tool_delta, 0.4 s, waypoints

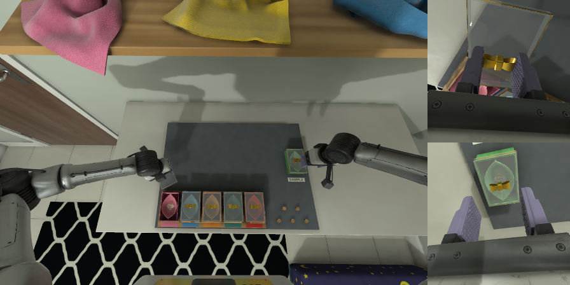R 394 656 169, 0 100 0, -100 0 1, 54. L -220 728 141, 4 100 1, 89 -4 45, 38. Base. Head 0 69. Camera 822, 0 93 36, 100 0 0

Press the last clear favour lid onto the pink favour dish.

R500500500 L402475495503500535498 B500500500 E500500
